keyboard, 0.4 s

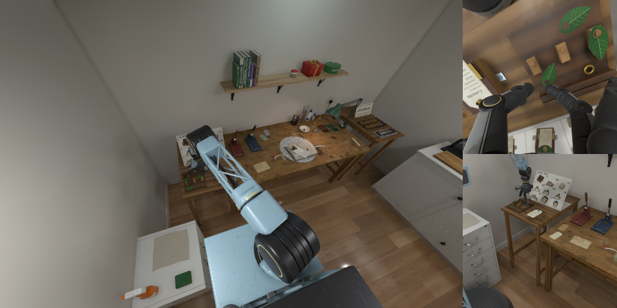R -264 1121 771, 1 100 0, -98 1 19, 21, tips 0 -24 175, 30 125 157, 0 20 178, -30 123 158. Base. Camera 2043, 0 75 66, 100 0 0

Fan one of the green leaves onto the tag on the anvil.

> a21 f10 s1 e4 x2 thumb 0 -2 2 index 0 0 -1 middle 0 6 2
